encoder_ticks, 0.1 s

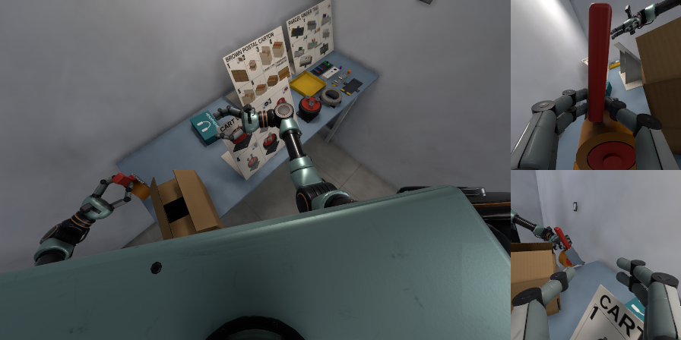R joints 20 -6 74 77 -82 -4, 559 39 299, 12 98 -12, 98 -10 16, 59, tips 0 -39 145, 12 38 147, -12 38 147. L joints -14 44 64 153 -70 -61, 443 411 204, 69 -72 -3, -65 -60 -46, 16, tips 0 17 145, 12 -16 146, -12 -16 145. Torso joints 894. Base. Camera 117 -8 814, 42 -8 -90, -19 -98 0
2280,1983,2891,2923,1115,2007,59,0,-39,145,12,38,147,-12,38,147,1889,2553,2774,3793,1250,1354,16,0,17,145,12,-16,146,-12,-16,145,894,0,0,2048

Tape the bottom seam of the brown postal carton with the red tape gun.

2282,1985,2887,2926,1115,2006,60,0,-39,146,12,38,147,-12,38,147,1888,2553,2779,3793,1255,1354,1,0,-3,136,12,0,140,-12,0,139,894,-32,7,2118
